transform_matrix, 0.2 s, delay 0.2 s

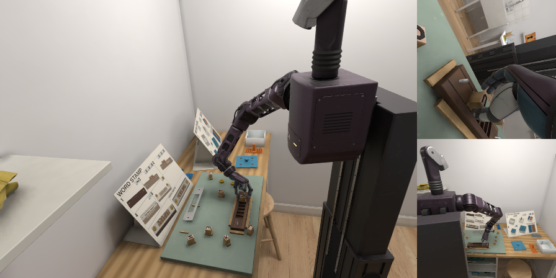R 251 -273 71, 2 48 -88, -97 21 10, 37, tips 12 13 105, 20 63 106, 5 63 105, -9 35 48, -18 34 44. Base. Camera 324 617 835, 6 -89 -45, -99 -1 -11
matrix: -0.237 -0.971 0.016 0.251 -0.848 0.215 0.484 -0.273 -0.473 0.101 -0.875 0.071; gripper: 0.037; thumb: 0.012 0.013 0.105; index: 0.020 0.063 0.106; middle: 0.005 0.063 0.105; ring: -0.009 0.035 0.048; little: -0.018 0.034 0.044
base: 0.000 0.000 0.000

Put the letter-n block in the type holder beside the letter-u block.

matrix: -0.452 -0.889 0.075 0.276 -0.807 0.443 0.390 -0.254 -0.380 0.116 -0.918 0.109; gripper: 0.040; thumb: 0.013 0.012 0.105; index: 0.020 0.065 0.106; middle: 0.005 0.066 0.105; ring: -0.009 0.034 0.053; little: -0.017 0.032 0.049
